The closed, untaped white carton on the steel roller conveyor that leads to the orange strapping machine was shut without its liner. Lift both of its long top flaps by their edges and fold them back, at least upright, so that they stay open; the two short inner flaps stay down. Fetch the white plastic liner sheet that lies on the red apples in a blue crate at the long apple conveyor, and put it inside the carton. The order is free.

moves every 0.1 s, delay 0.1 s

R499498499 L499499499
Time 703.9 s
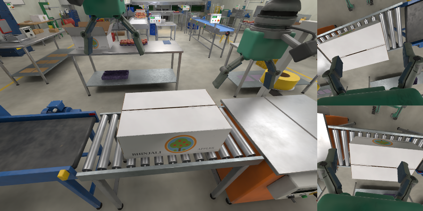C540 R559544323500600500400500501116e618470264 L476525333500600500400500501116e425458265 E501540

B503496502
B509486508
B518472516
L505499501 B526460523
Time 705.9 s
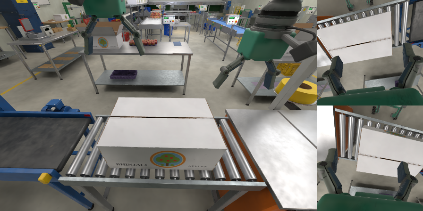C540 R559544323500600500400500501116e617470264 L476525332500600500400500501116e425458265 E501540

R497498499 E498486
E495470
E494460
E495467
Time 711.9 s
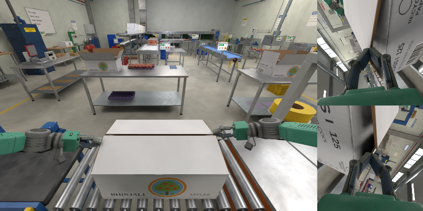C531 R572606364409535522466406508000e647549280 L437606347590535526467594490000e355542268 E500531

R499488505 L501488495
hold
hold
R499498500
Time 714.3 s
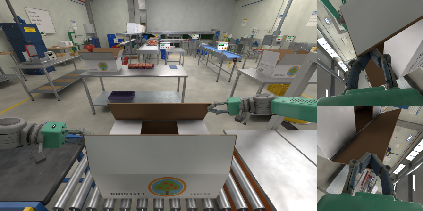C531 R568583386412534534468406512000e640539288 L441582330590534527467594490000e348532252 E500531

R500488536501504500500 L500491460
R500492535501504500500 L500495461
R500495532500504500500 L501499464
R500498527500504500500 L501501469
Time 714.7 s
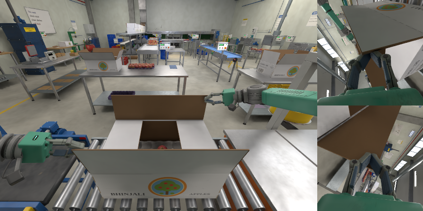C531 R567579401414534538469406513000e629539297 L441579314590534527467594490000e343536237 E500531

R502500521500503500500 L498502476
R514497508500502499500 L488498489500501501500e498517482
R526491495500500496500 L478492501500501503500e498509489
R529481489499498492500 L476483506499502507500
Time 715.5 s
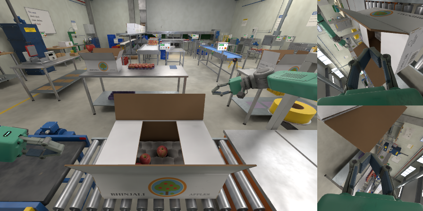C531 R578569405421551534452414516000e621532301 L431571309584549522452587489000e342547224 E500531

R498473481495494481500 L504472503498504518500
R494482466495494482500e506462486 L508480503498504518500
R491490454496494483500 L510487503498503517500
R489496446496494483500 L511492504498503517500
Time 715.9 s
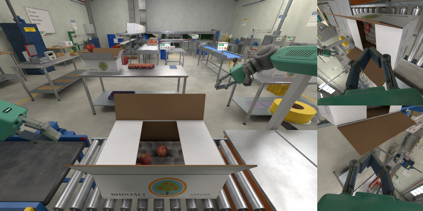C531 R576560396435572525430430516000e619516299 L433562311571569516432572490000e343533233 E500531

R488498443496495484500 L512493505498503517500
R486499443496495484500 L512495506498504517500
R487500444495494484500 L513498507498504517500
R486500444495494483500e492467479 L514499507498503518500
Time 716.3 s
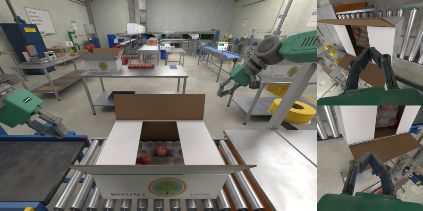C531 R571560374451586517415449513000e625499286 L437560314553584510416553491000e349515244 E500531

R486500444495494484500 L515499508498503518500
R486500444495494484500 L515498508498503517500
R486499444495494484500 L515498507498503517500
R486499444496494483500 L514498507498503517500
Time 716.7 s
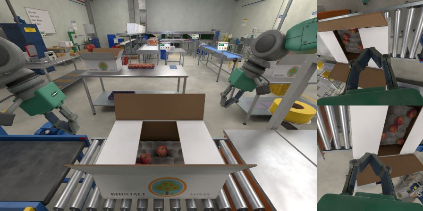C531 R566560351471595509405470508000e622484276 L442560318531595505405531494000e362498257 E500531

R485499444496494483500e474471482 L514498507498504517500e542473528
R486499445495495484500 L514498508498504517500e543478527
R486499448495495485500 L514499507498503516500e542481525
R491499466497496490500 L509499504499502511500
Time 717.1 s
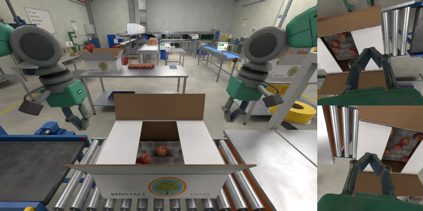C531 R561560329493600503400493502000e612471267 L448560321507600501400507498000e378486267 E500531

R496499486498498496500 L503498501
R499499498
hold
hold
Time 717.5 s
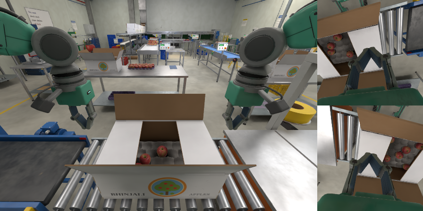C531 R559561323500600501400500499000e607467264 L449560322500600500400500500000e385483271 E500531

hold
R500498498 L500498497
R500498498
hold
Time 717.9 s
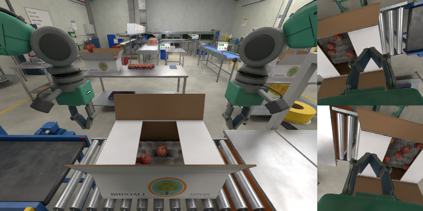C531 R559560323500600500400500499000e607467264 L449560322500600500400500500000e385483271 E500531

L500499498
hold
hold
L500498499 B500499498
B499498494
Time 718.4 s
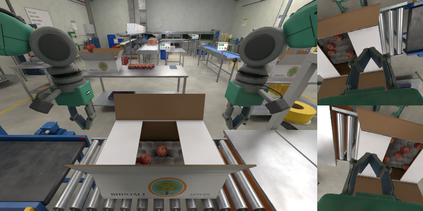C531 R559560323500600500400500499000e607467264 L449560322500600500400500500000e385483270 E500531

B498496487
B497493479
B496490472
B495488465
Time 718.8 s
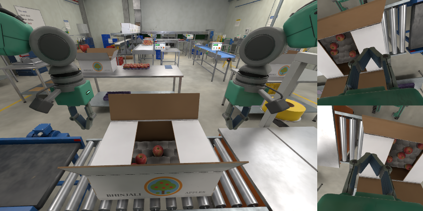C531 R559560323500600500400500499000e607467265 L450560322501600500400501500000e385483269 E500531

B494486458
B494485451
B492483445
B491481440
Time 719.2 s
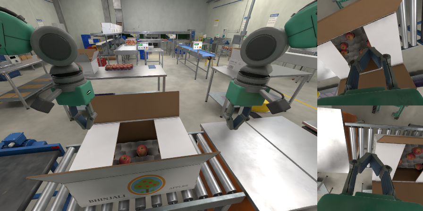C531 R560560323500600500400500499000e606467266 L450560322500600500400500500000e384483269 E500531

R500498498 B490479435
B490478429
B489476424
B488475420
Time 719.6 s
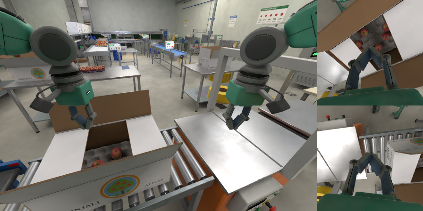C531 R559560323500600500400500499000e605467267 L450560322500600500400500500000e383483268 E500531

B488474418
B487473415
B487472412
B486472411
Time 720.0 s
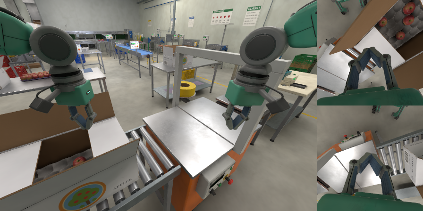C531 R559560323499600500400499499000e605467267 L449560322500600500400500500000e382483267 E500531

B486472410
B486471410
B486471410
B487472411
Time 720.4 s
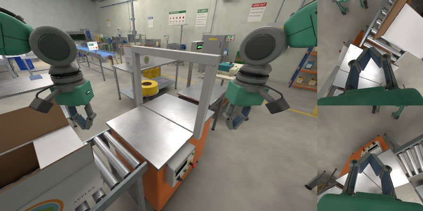C531 R559560323499600500400499499000e604467267 L449560322500600500400500500000e382483267 E500531

B487473412
B487473414
B487474418
B488475421
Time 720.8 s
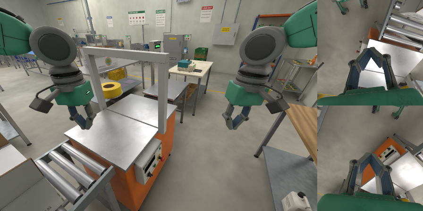C531 R559560323499600500400499499000e604467267 L449560322500600500400500500000e382483267 E500531

B489476425
B490477430
B490479434
B491481440
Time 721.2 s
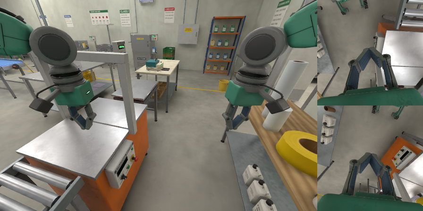C531 R559560323499600500400499499000e604467266 L449560322500600500400500500000e382483268 E500531

B492483445
B493485451
B494487458
B495489465
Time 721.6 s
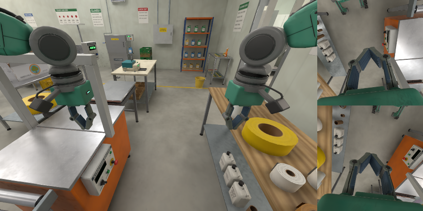C531 R559560323499600500400499499000e605467266 L449560322500600500400500500000e383483269 E500531

B497491472
B497493479
B498495487
hold
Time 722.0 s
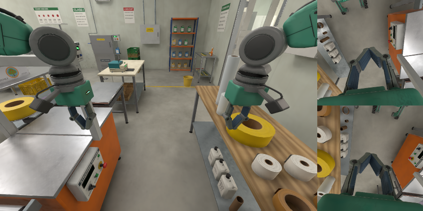C531 R559560323499600500400499499000e606467264 L449560322500600500400500500000e384483270 E500531

hold
hold
hold
hold
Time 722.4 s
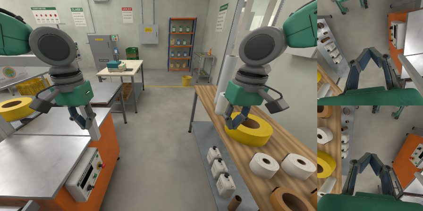C531 R559560323499600500400499499000e607467264 L449560322500600500400500500000e385483270 E500531

hold
hold
hold
B503500500
B507500500
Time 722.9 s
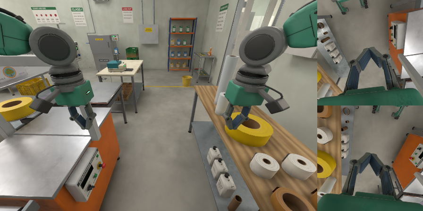C531 R559560323500600500400500499000e607467264 L449560322500600500400500500000e385483270 E500531

B511500500
B514500500
B518499500
B523499500
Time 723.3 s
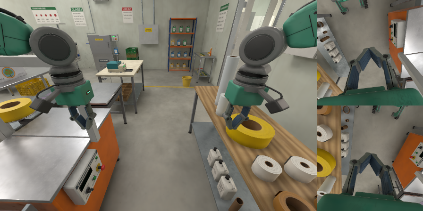C531 R559560323500600500400500499000e607467263 L449560322500600500400500500000e385483270 E500531

B526499500
B530500500
B533499500
B537499499
